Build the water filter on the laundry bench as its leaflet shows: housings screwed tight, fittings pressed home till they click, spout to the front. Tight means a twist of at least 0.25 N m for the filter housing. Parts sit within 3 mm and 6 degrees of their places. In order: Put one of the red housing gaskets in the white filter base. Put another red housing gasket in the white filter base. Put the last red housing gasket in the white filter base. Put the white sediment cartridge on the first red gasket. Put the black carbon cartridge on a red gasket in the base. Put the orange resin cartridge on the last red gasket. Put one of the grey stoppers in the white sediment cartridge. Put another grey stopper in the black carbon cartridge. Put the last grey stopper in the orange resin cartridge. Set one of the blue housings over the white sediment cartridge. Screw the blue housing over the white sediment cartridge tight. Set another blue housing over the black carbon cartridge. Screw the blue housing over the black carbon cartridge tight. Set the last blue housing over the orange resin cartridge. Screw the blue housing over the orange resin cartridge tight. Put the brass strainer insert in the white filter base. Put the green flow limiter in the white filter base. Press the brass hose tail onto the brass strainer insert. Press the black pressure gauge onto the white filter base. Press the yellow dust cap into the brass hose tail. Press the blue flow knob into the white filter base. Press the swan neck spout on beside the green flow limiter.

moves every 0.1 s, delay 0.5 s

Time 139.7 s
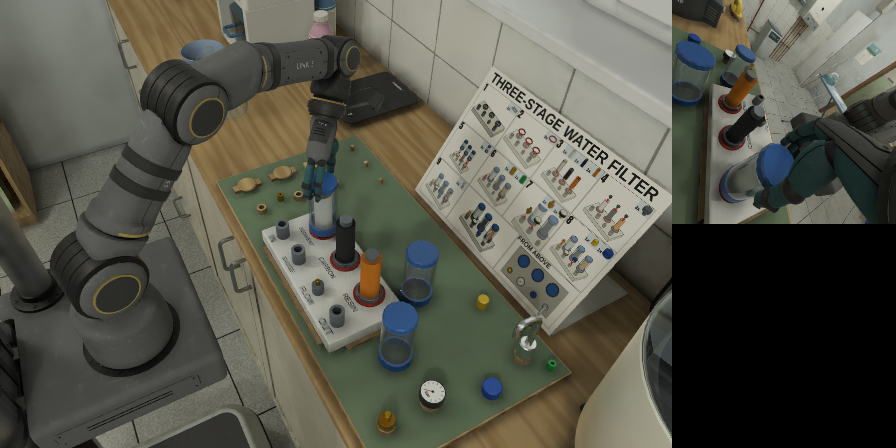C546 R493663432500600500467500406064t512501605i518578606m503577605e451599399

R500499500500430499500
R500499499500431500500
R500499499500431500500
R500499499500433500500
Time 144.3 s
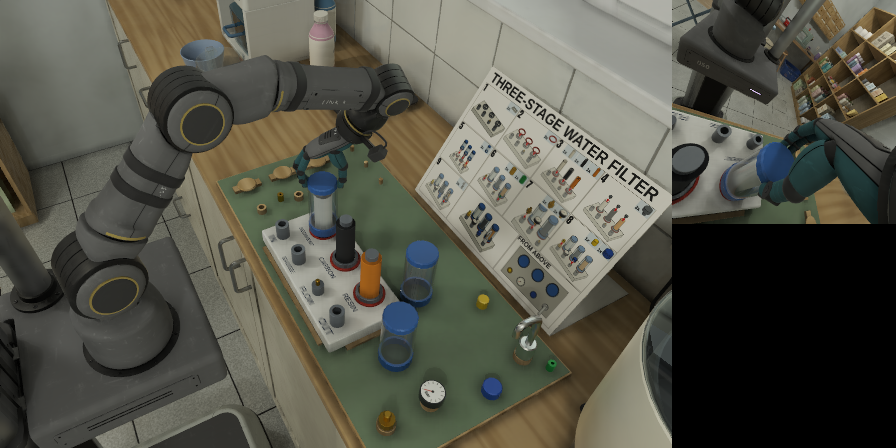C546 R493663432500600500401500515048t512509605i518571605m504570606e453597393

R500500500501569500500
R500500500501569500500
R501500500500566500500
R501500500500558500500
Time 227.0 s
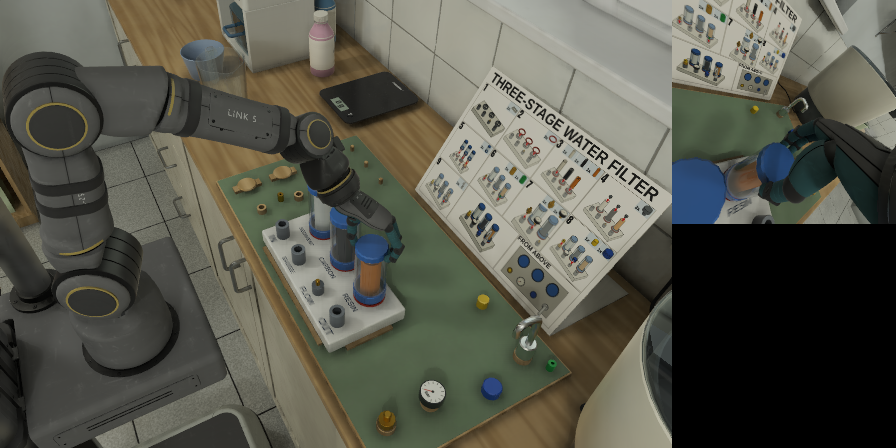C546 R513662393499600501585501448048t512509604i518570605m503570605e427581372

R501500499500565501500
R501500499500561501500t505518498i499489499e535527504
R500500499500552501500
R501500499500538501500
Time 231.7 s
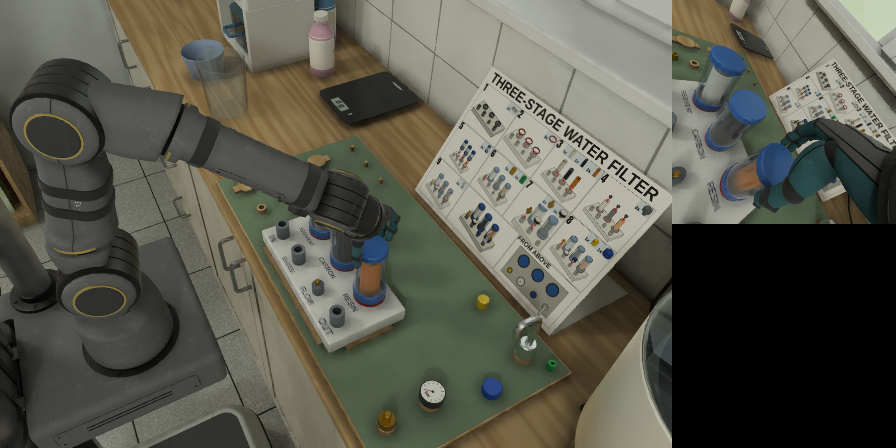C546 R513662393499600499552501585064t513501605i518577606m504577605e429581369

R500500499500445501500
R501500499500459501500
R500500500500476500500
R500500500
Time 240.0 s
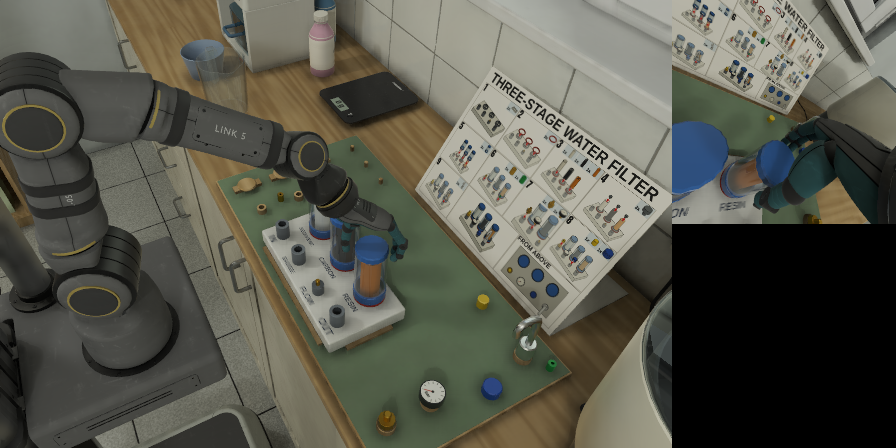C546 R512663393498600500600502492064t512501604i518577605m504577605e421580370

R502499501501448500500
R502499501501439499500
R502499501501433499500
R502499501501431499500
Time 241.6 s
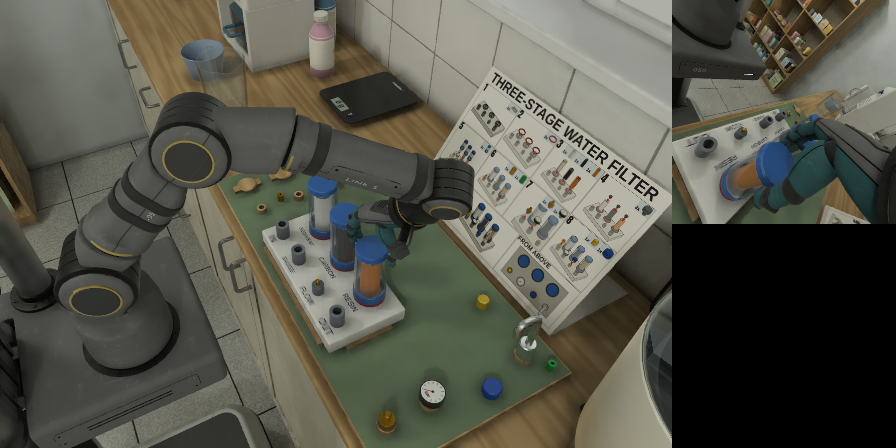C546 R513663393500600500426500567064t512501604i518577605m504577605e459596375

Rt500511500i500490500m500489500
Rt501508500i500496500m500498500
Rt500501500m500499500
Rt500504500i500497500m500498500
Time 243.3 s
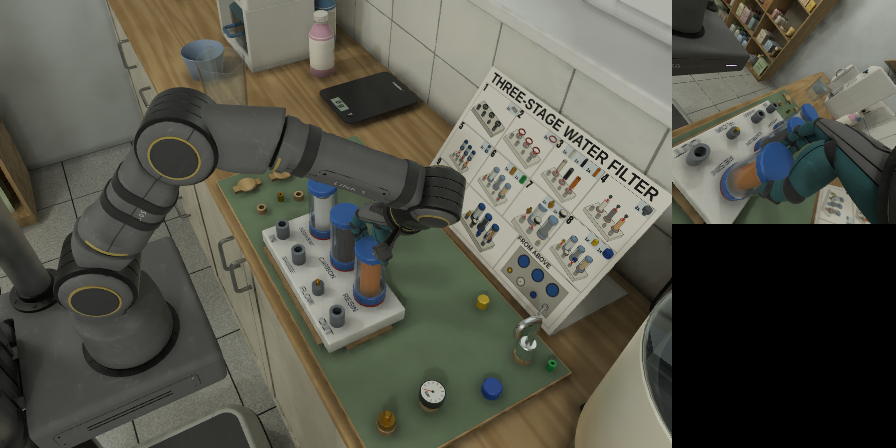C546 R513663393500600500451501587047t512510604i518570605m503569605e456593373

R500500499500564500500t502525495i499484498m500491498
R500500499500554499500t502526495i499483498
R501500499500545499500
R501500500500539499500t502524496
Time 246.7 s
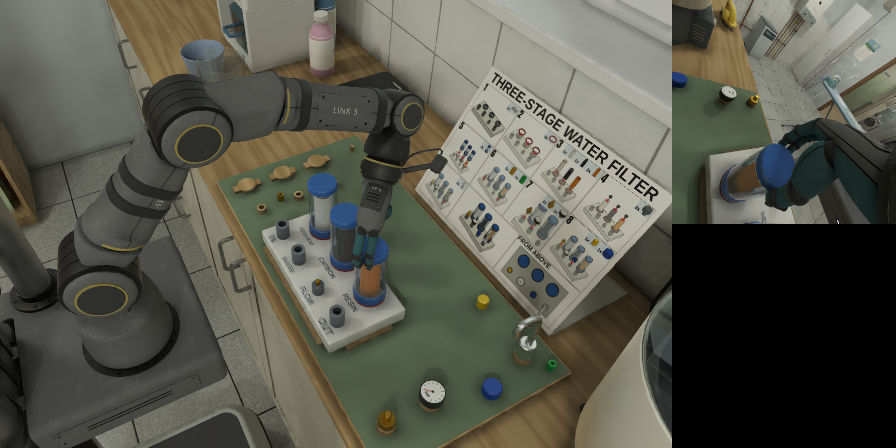C546 R513663393500600500458500409051t502508604i520571606m504572606e455594383

R500490499t503500500e499499496
R500479500500499500500
R494468509500492500500t501500500
R487464521500482500500
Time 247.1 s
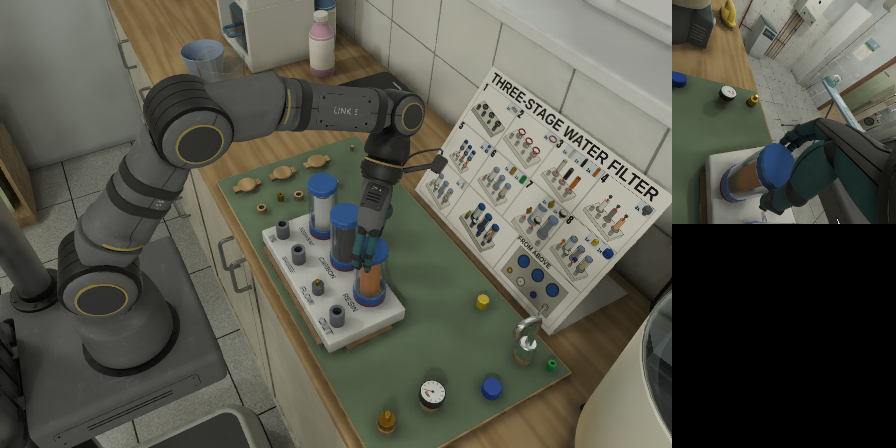C546 R513663393500600500457500410063t507501604i519577606m504578606e456594383

R478473535500469500500
R471488546500459500500
R467500552500452500500
R465505555500450501500
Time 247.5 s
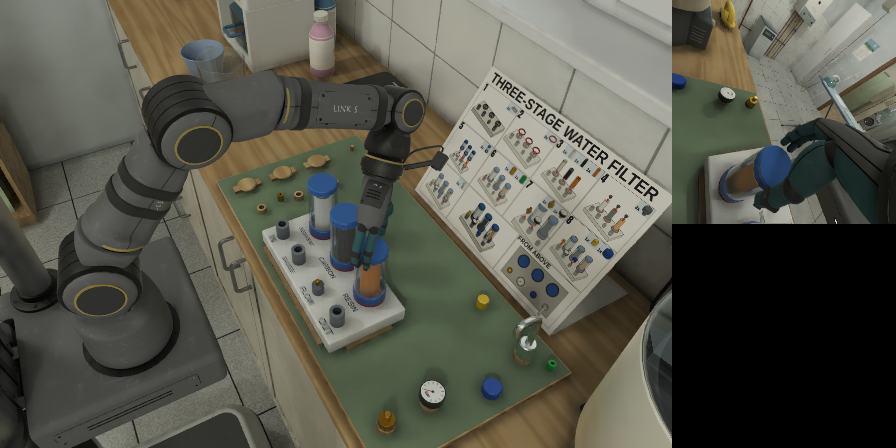C546 R513661393500600500457500409064t512501605i518578606m503578606e455594382

R464506555500449501500
R464506555500450500500
R465506555500450500500
R465506555500450500500
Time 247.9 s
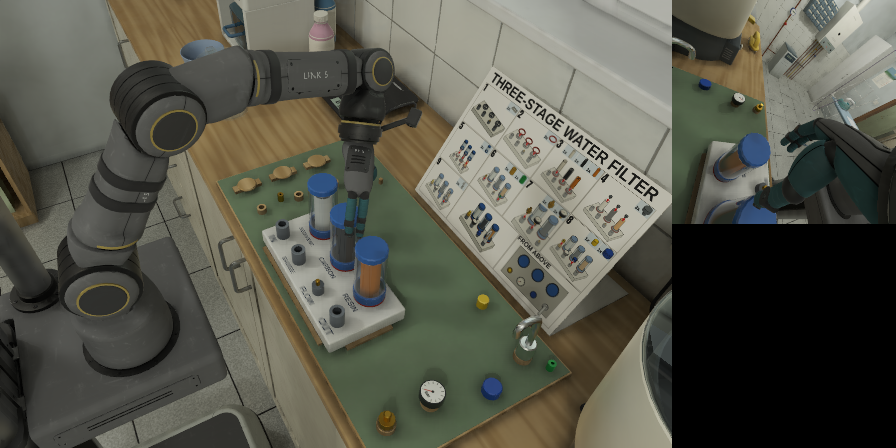C546 R507651403501600500486500401064t512501605i518578606m503578606e447589382

R465507555500450501500
R465508554501450500500
R467513552501452500500
R470519548501456500500
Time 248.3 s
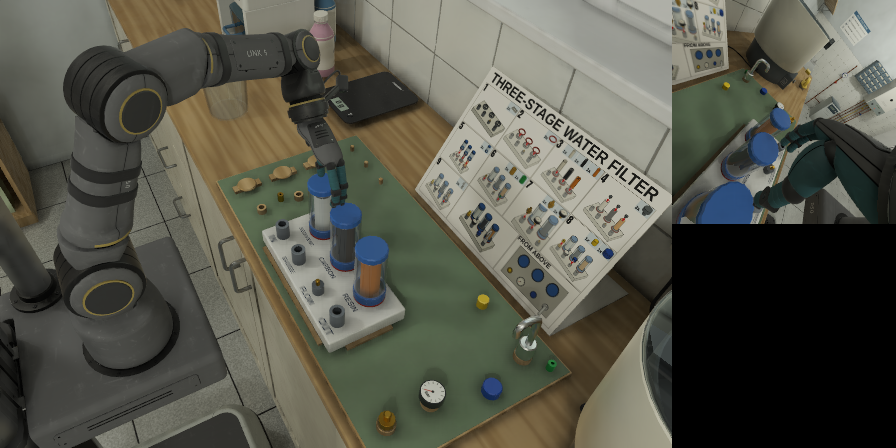C546 R494653422500600500545500411064t512501605i518578606m503578606e436585383

R474529541501463501500
R479538533501470501500
R485544524501477501500e517508515
R490548517501484500500
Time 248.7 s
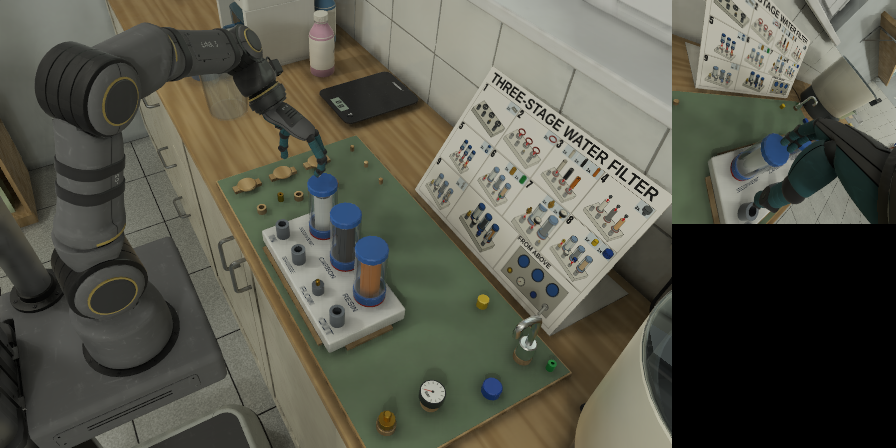C546 R482656441500600499588500452064t512501605i518578606m503578606e430583383

R495549510501491500500
R497548505501495500500
R499542502
R500534500
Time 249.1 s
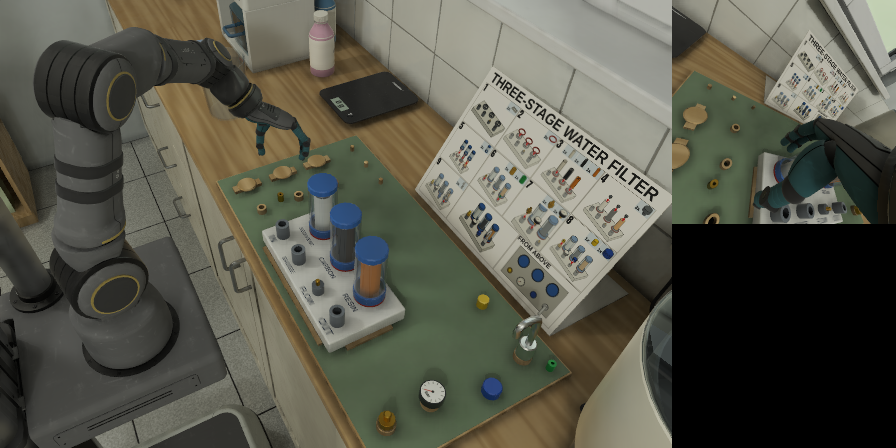C546 R472664456500600499600500497064t512501605i518578606m503578606e430584385

R501522499
R501511499
hold
hold
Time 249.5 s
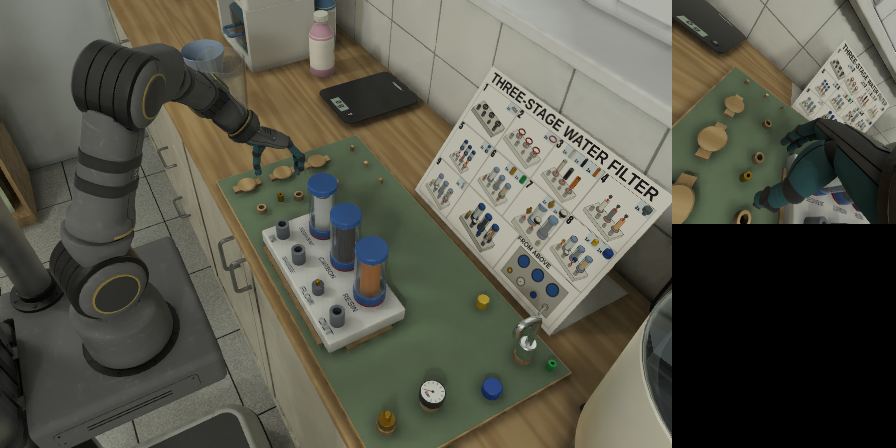C546 R469681460500600500599500512064t512501605i518578606m503578606e436587392

hold
hold
hold
R501499499
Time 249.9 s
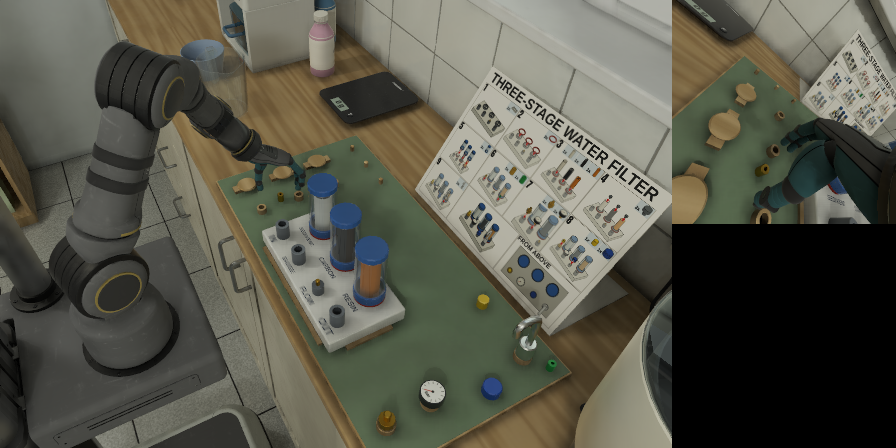C546 R469690461500600500599500513064t512501605i518578606m503578606e439591396

hold
hold
R501500499
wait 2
R500506499t500504500i500497500m500496500
R500513500t500509500i500491500m500490500
R500517500t500511500i500489500m500489500
R500516500t500511500i500489500m500488500
R500511499t500510500i500489500m500488500
Rt500509500i500495500m500494500
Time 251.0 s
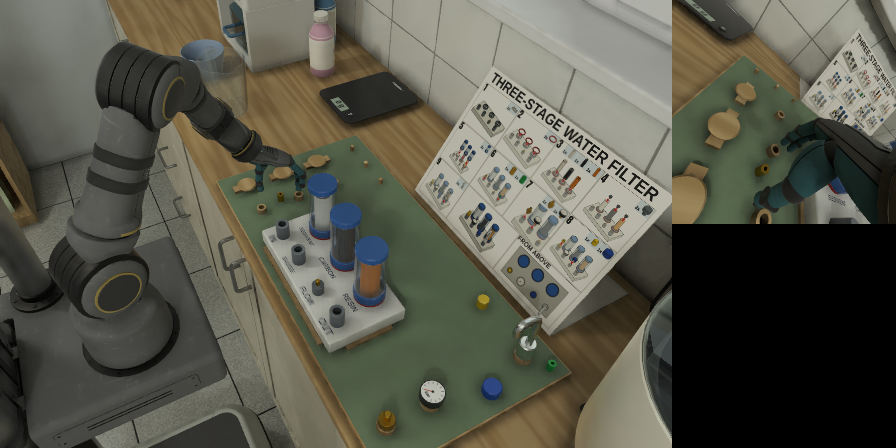C546 R469690461500600500599500513064t512501605i518578606m503578606e439591396

Rt500503500i500494500m500495500
Rt500503500
Rt500502499i500496499m500497499
Rt500502500i500497500m500497500
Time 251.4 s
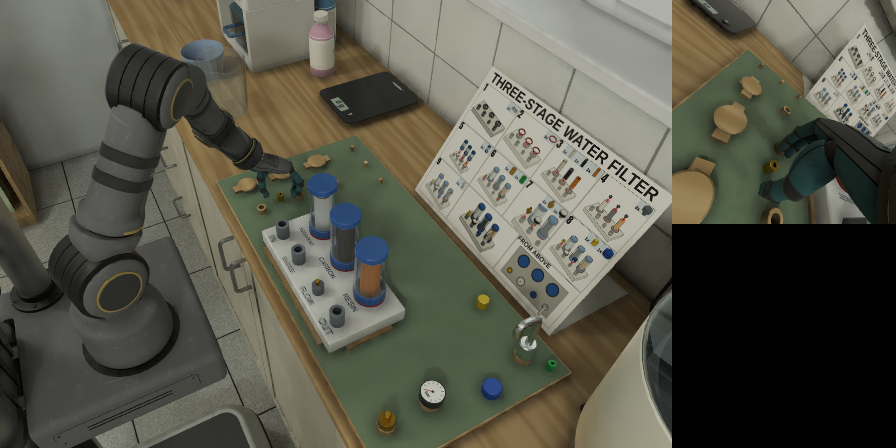C546 R469695461501600500599499513041t512512605i518567606m503565606e441593399

Rt500505500i500495500m500494500
Rm500495500
Rt500505500i500495500m500494500
Rt500505500i500494500m500494500
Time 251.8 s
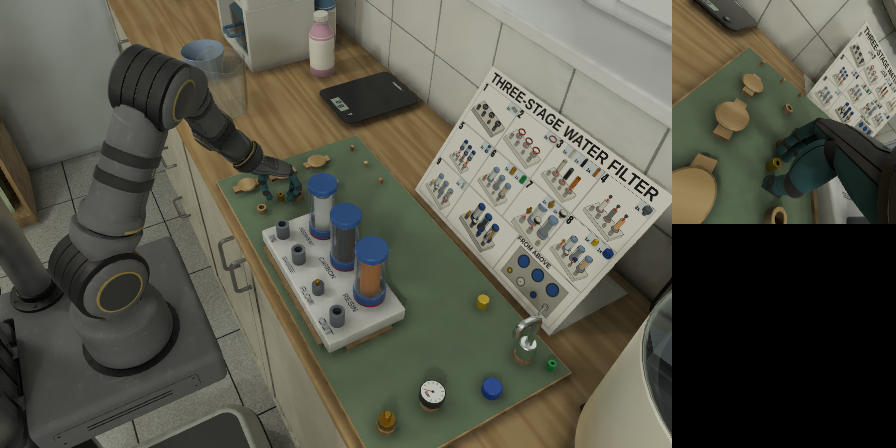C546 R469697461500600500599500513029t512518605i518560606m503559606e441593400

Rt500505500i500494500m500494500
Rt500505500i500494500
Rt500505500
Rt500502499i500498499m500499499
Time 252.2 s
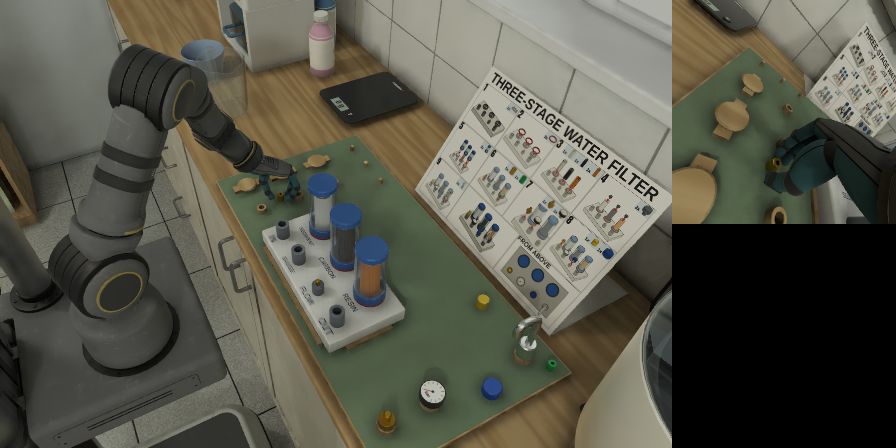C546 R469697461500600500599500513019t513522605i518555605m503554606e441593400

Rt501506498i500495498m500498499
R501498499t501507498
R501489499t501508498i499494498m500497499
R501478497500501501500
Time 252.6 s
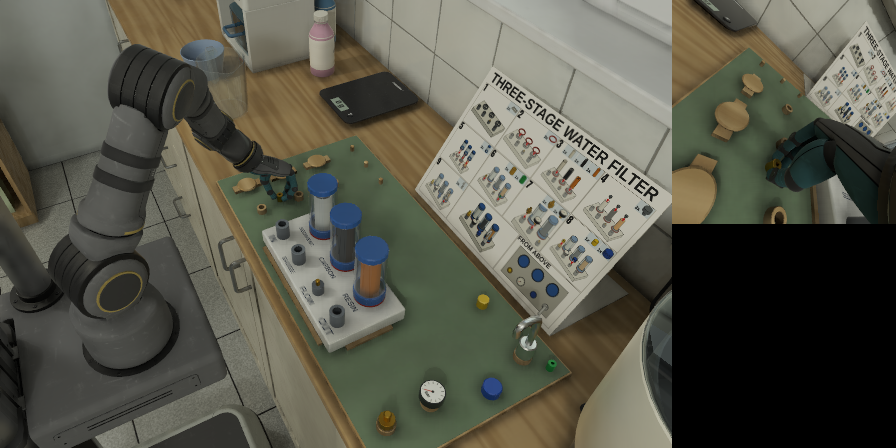C546 R469697461500600500599500513009t513527605i518549606m503547606e441593400

R502465490500504501500i499493498
R503458480500509500500
R504459467500515500500
R505466455500520500500t501508498
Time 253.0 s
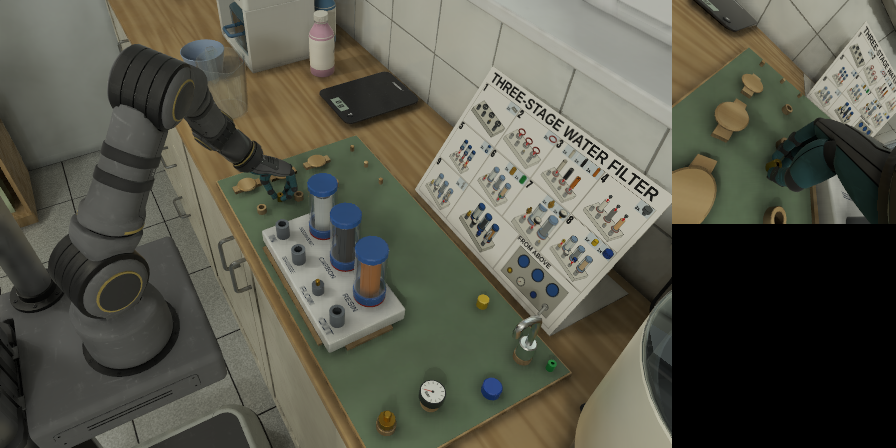C546 R469696461500600500599500513006t513528604i518549606m503546605e441593399

R506473447499524500500
R507479443499526500500
R507488445499526500500
R506497451500523501500
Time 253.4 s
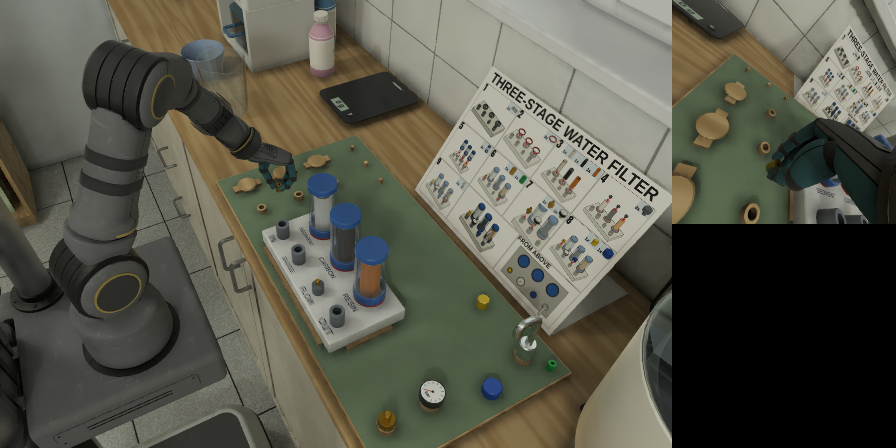C546 R469685457500600501600500507005t512529604i518548606m503545605e437588393

R504508466500516501500
R503515481
R502513493499503500500
hold
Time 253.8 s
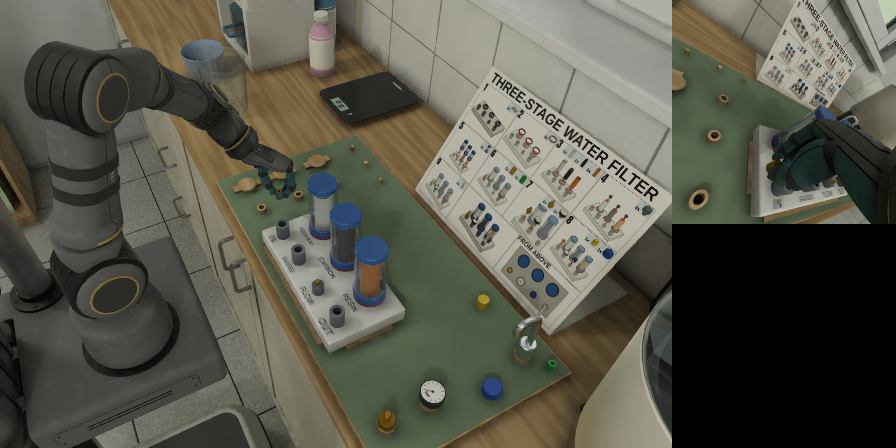C546 R471676439500600501598500479005t512529605i518548606m503545605e428583382

R501502499
hold
hold
R501501501
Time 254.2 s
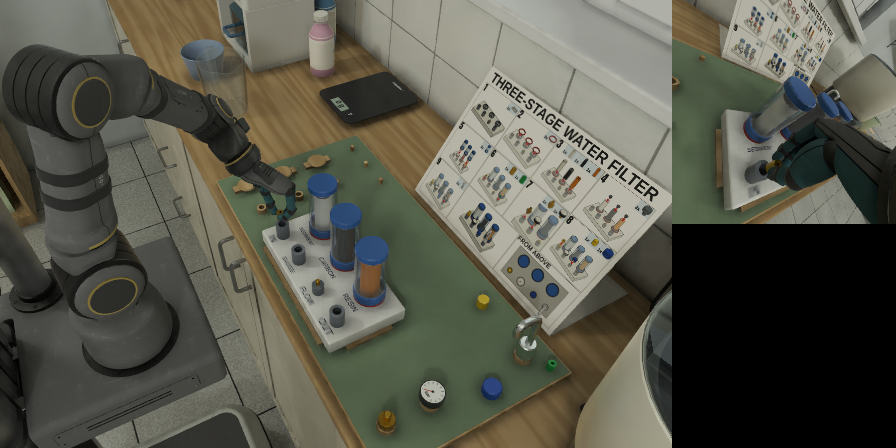C546 R473678428500600501593501462005t512529605i518548606m503545605e424581379

R502502502
R502507502
R501511501
R500510500
hold
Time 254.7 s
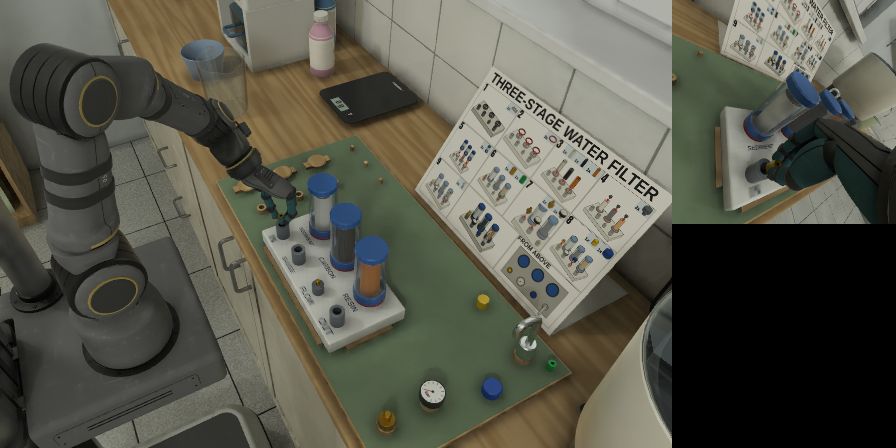C546 R473679428500600500593500462005t512529605i518548606m503545605e426582380

hold
R501500499
hold
Rt502506498i500495498
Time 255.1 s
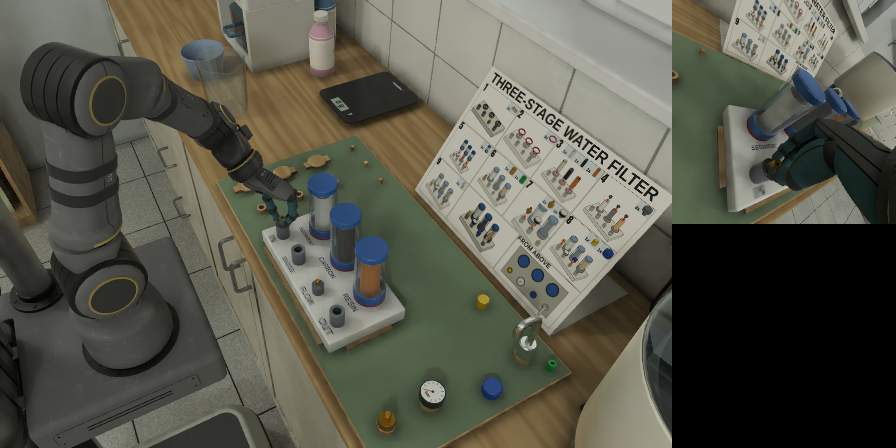C546 R473682429500600500593500462005t512529605i518548606m503545605e428582381

Rt501502500i500498500m500499500
Rt500499500i500501500m500501500
Rt500499500i500501500m500502500
Rt500498500i500502500m500503500
Rt500498500i500503500m500503500
Rt500495499i500507499m500507500
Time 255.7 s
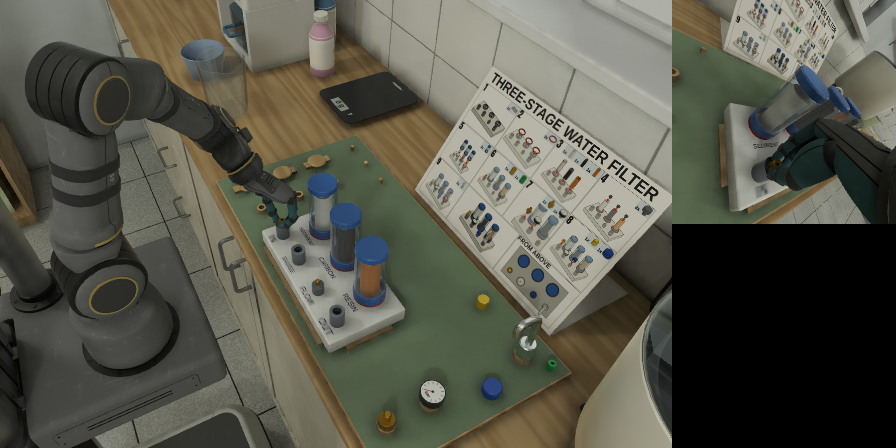C546 R473683429500600500593500462005t512529605i518548606m503545605e428582382

Rt500493499i500509499m500510500
Rt500495500i500507500m500509501
hold
Ri500501500
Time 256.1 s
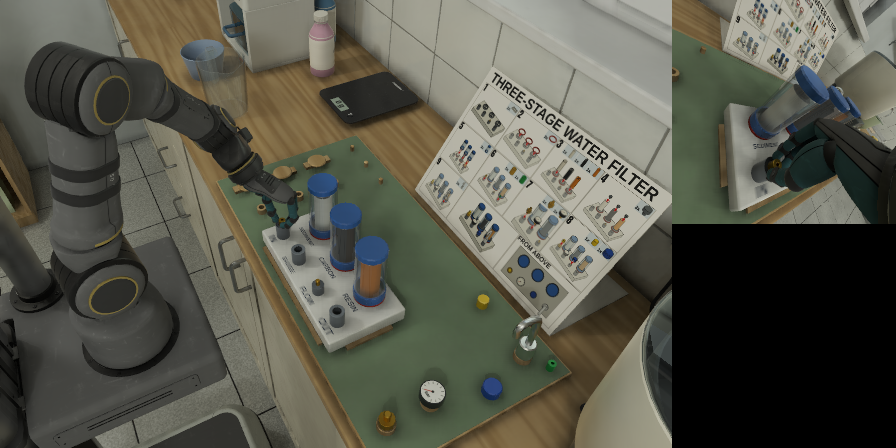C546 R473683429500600500593500462009t512527605i518550606m503547605e428582382

Rm500501500
R501498500
R501487500
R501473500
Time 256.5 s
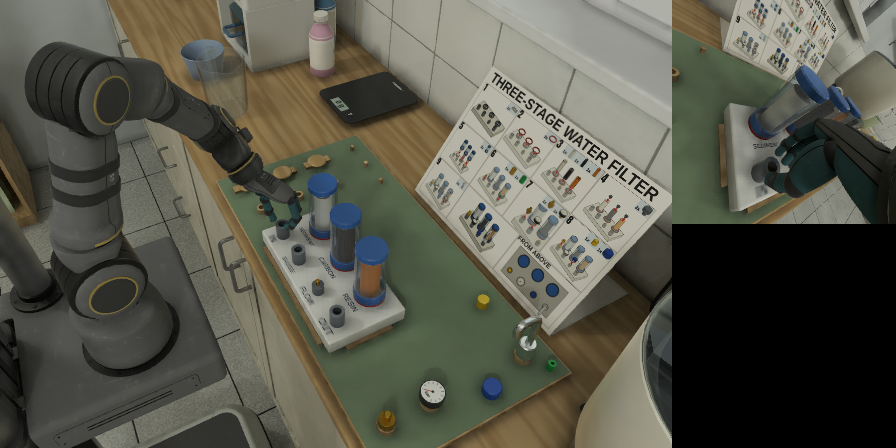C546 R473683429500600500593500462023t512521604i518558605m503556605e428582382

R501455499
R501442499
R500434499
R500435499
R500446499
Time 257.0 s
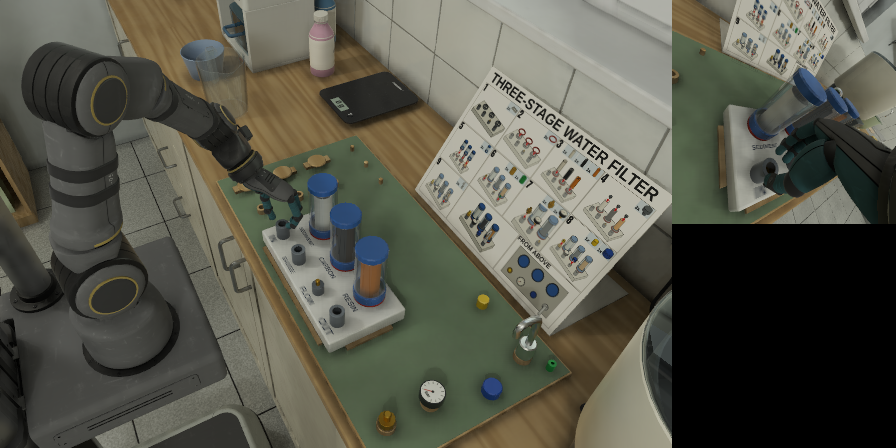C546 R473681429500600500593500462026t512520605i518559605m503558605e428582381

R501459500
R501476500
hold
hold
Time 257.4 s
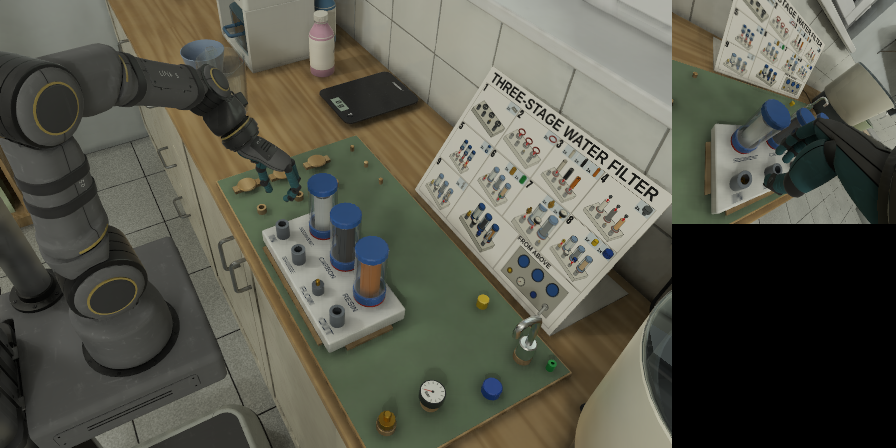C546 R473661429500600500593500462026t512520605i518559605m503558605e417580373

hold
hold
hold
hold
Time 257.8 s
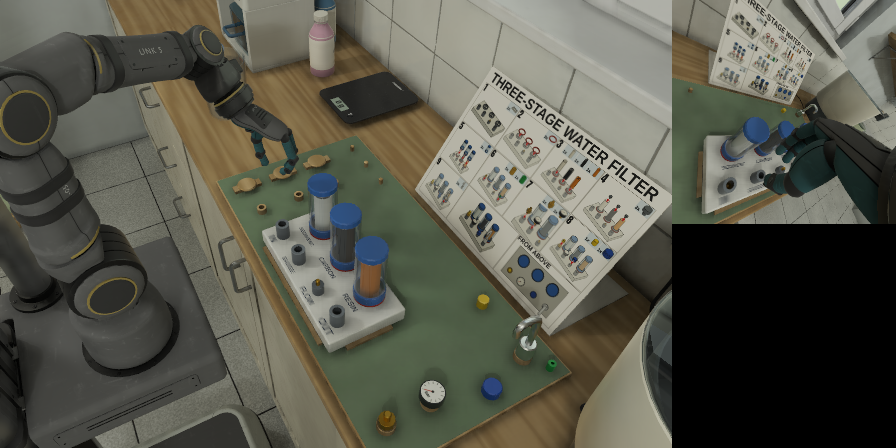C546 R473648429500600500593500462026t512520605i518559605m503558605e412580369

R502501500
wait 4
B500495500
B500483500
B500468500
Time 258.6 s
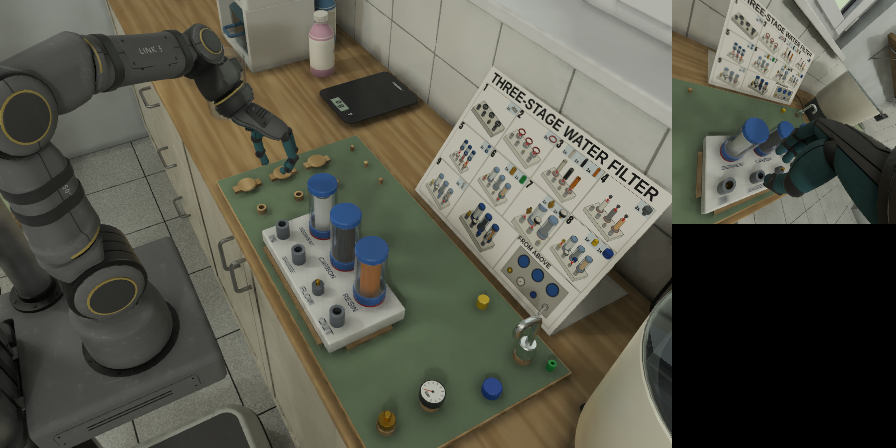C546 R473648429500600500593500462026t512520605i518559605m503558605e412580369

B500458500
B500458501
B500467501
B500483500
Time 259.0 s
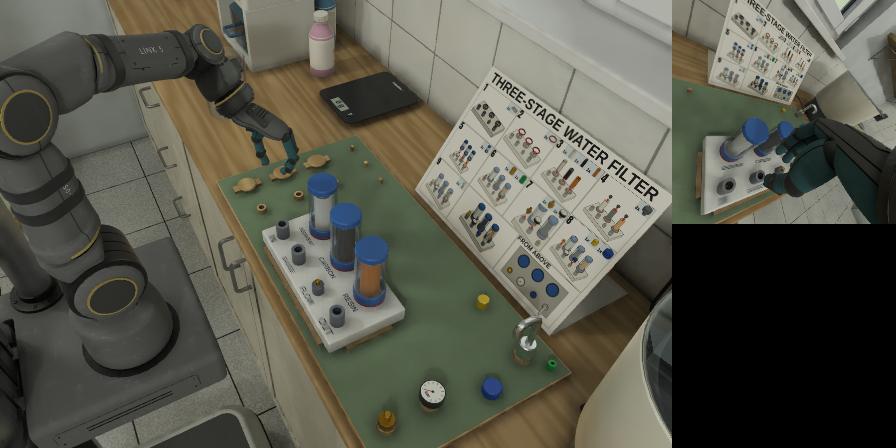C546 R473648428500600500593500462026t512520605i518559605m503558605e412580369

R499500503
hold
hold
hold
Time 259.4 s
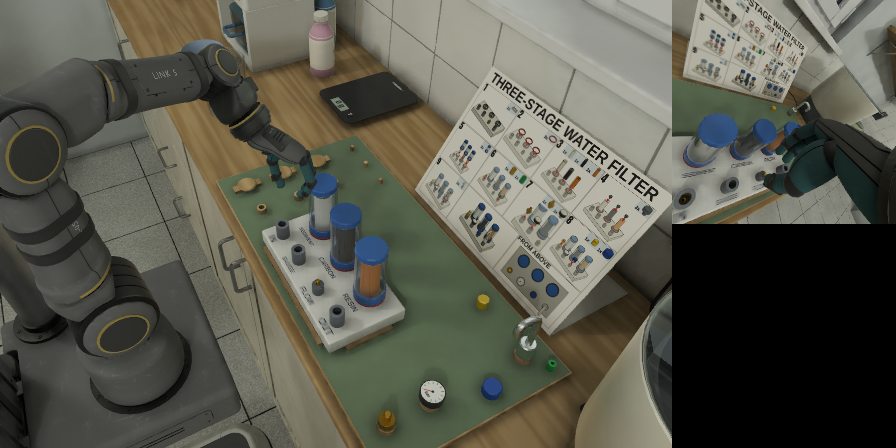C546 R481648412500600500593500462026t512520605i518559605m503558605e419580355

R506489497500499500500
R512481494500497500500
R529483486500493500500
R544493477500490500500
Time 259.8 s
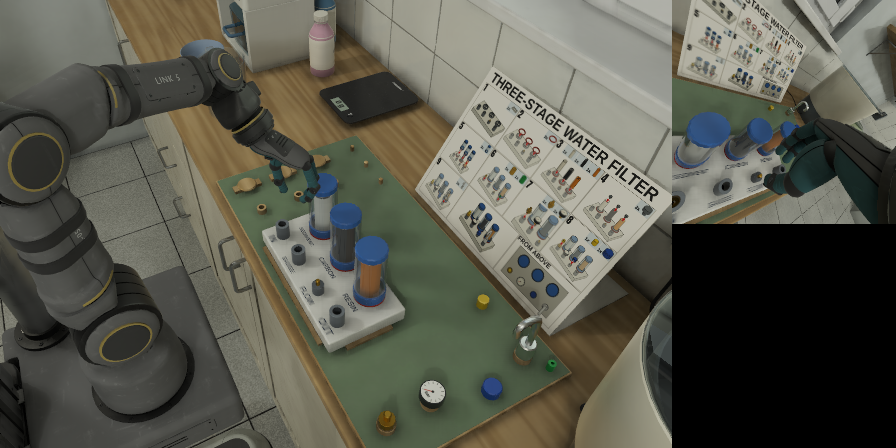C546 R482648411500600500593500462026t512520605i518559605m503558605e421580351

R556502471500487500500
R560507469500486500500
R561509468500485500500
R562510468500485499500
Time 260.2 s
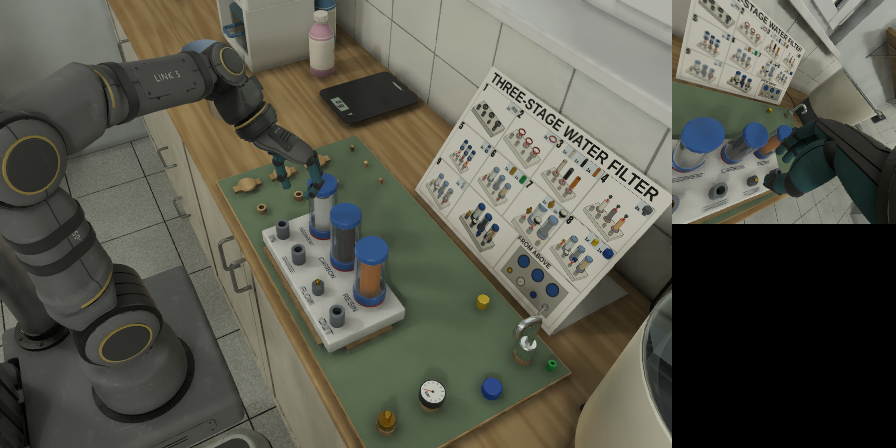C546 R484644410500600500593500464026t512520605i518559605m503558605e420580351

R562510468500485499500
R563509468500485499500
R562509468500485499500
R562509468500485499500
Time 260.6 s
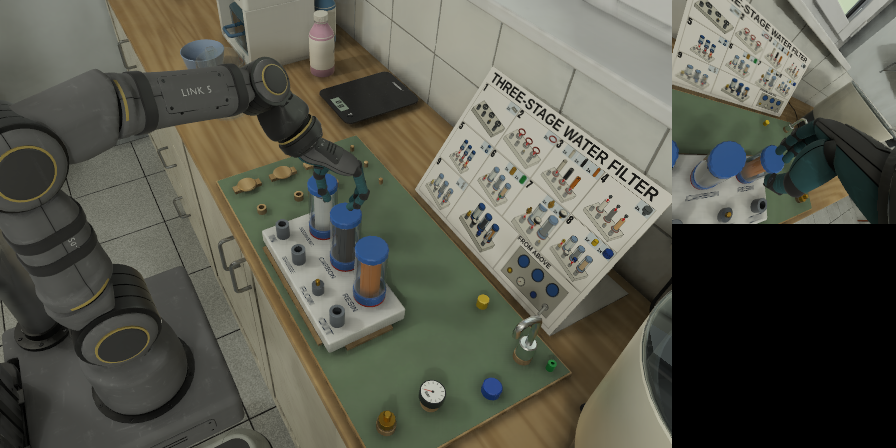C546 R502645401499600500598501478026t512520605i518559605m503558605e421580350

R562510468500485499500
R563510468500485499500
R563510468501485499500
R562510469501485499500
